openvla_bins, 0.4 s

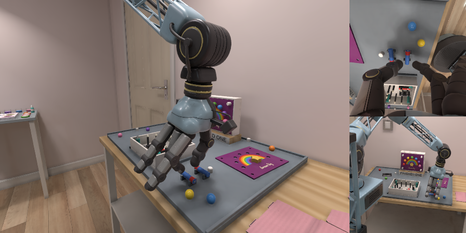R 34 118 425, -8 93 36, -81 15 -57, 23, tips 0 -25 176, 30 124 158, 0 22 179, -30 120 161. Camera 280, -1 -98 -22

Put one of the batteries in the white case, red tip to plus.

128 130 128 128 129 129 39 128 128 128 128 128 128 128 128 128 128 127 129
